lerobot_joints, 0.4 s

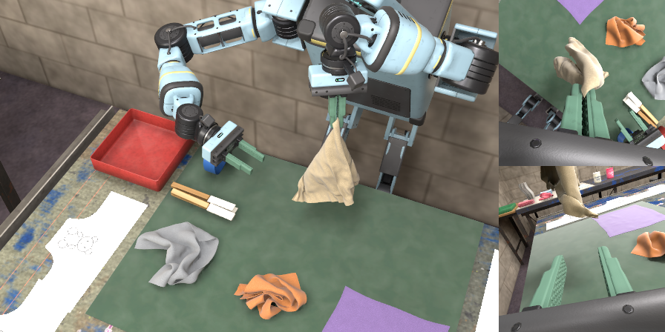R joints 94 62 -73 106 157 -38 -81, 519 -143 1018, 18 97 -14, 98 -18 -1, 39. L joints 154 9 -86 67 105 -112 89, 521 56 1248, 22 13 -97, 50 -87 0, 3. Torso joints 392. Base. Camera 1405 322 2158, -58 -31 -75, -44 90 -3
{"right_j1.pos": 94.5, "right_j2.pos": 62.0, "right_j3.pos": -73.3, "right_j4.pos": 106.2, "right_j5.pos": 156.8, "right_j6.pos": -37.5, "right_j7.pos": -80.5, "right_grip.pos": 36, "left_j1.pos": 154.2, "left_j2.pos": 8.7, "left_j3.pos": -86.1, "left_j4.pos": 66.6, "left_j5.pos": 105.0, "left_j6.pos": -112.2, "left_j7.pos": 89.3, "left_grip.pos": 3, "t1.pos": 392.4, "forward.pos": 0.0, "left.pos": 0.0, "turn_left.pos": 0.0}

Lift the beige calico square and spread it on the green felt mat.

{"right_j1.pos": 94.5, "right_j2.pos": 62.0, "right_j3.pos": -73.3, "right_j4.pos": 106.2, "right_j5.pos": 156.8, "right_j6.pos": -37.5, "right_j7.pos": -80.5, "right_grip.pos": 36, "left_j1.pos": 154.2, "left_j2.pos": 8.7, "left_j3.pos": -86.1, "left_j4.pos": 66.7, "left_j5.pos": 105.0, "left_j6.pos": -112.2, "left_j7.pos": 89.3, "left_grip.pos": 5, "t1.pos": 392.4, "forward.pos": -0.1, "left.pos": -0.1, "turn_left.pos": 0.0}
